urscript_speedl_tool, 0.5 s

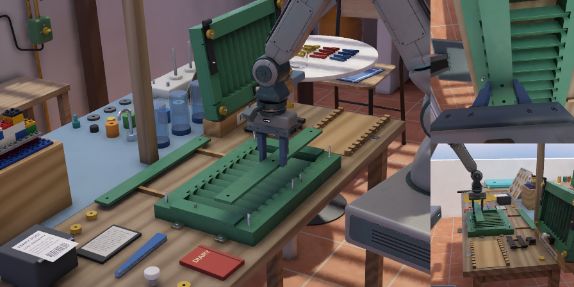R 94 725 1548, -1 100 0, -83 -1 56, 45. Base. Camera 1608, -2 40 92, 100 6 0

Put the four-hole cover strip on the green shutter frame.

speedl(in_tool([-0.001, -0.079, 0.013, 0.00, 0.00, 0.00]), a=5)
rq_move(175)
set_base([0.000, 0.000, 0.000])
